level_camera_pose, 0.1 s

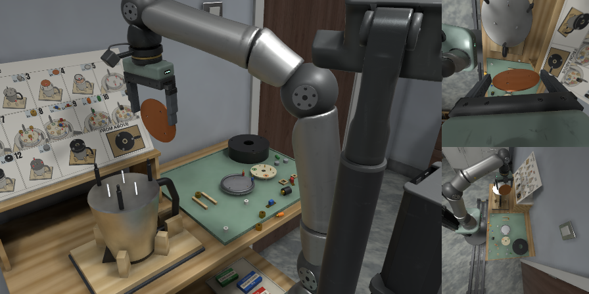R -156 283 735, 0 100 6, -81 -3 58, 108. Base. Camera 620, 0 45 89, 100 0 0
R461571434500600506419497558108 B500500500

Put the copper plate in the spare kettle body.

R452572424501600503440498580098
